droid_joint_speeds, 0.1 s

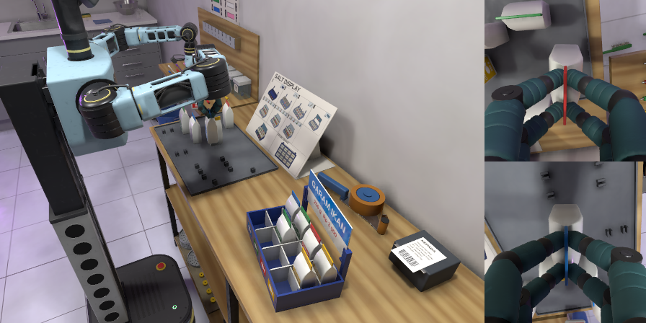R joints 99 5 -98 84 -81 84 91, 438 64 210, 1 0 -100, -97 23 -1, 0, tips 18 -5 130, 19 7 130, -19 7 130, -19 -5 131. L joints 86 69 -83 97 -91 94 106, 481 369 213, 0 0 -100, 20 98 0, 0, tips 19 6 130, 19 -6 131, -19 -6 130, -19 6 130. Torso joints 782. Base. Camera 63 -999 768, 35 74 -57, 90 -44 -1

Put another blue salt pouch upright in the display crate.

[0.20, 0.09, 0.17, -0.18, 0.17, 0.27, -0.23, 1.00, 0.000, 0.000, 0.000, 0.000, 0.000, 0.000, 0.000, 0.000, 0.000, 0.000, 0.000, 0.000, 0.25, -0.09, 0.18, -0.09, 0.12, 0.40, 0.02, 1.00, 0.000, 0.000, 0.000, 0.000, 0.000, 0.000, 0.000, 0.000, 0.000, 0.000, 0.000, 0.000, 0.000, 0.000, 0.000, 0.00]
